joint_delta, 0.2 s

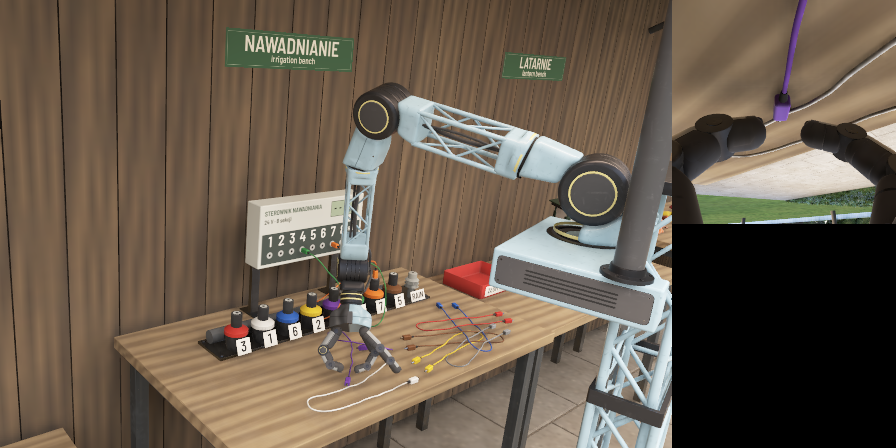R joints -8 74 -12 100 58 44 97, 560 83 32, -32 39 -86, -85 -52 8, 26, tips 0 -26 158, 30 125 157, 0 23 160, -30 125 157. Torso joints 776. Camera -219 1374 868, 53 -80 -28, -82 -57 8

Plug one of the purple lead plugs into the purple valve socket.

R505505503496504504503501t500500500m500501500r500499500
